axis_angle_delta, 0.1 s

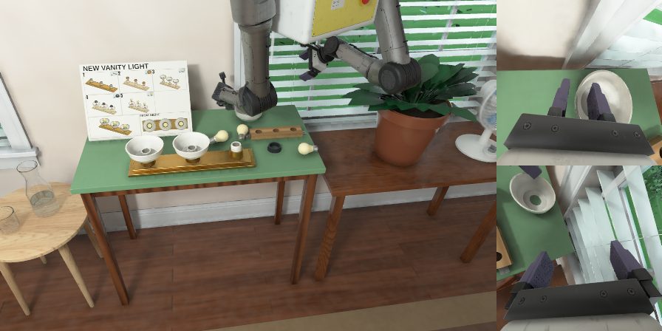R 268 -258 230, 72 19 -67, 64 -56 53, 94. L 439 -13 68, 44 -64 -63, -70 -69 21, 32. Base. Camera -715 850 874, 60 -50 -63, -63 -78 2

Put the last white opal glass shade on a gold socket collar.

right position: 0.0 0.0 0.0
left position: -0.3 -0.4 -1.8; rotation: 0.84 -0.13 0.52 0.1; gripper: 0.0
base: 0.0 0.0 0.0
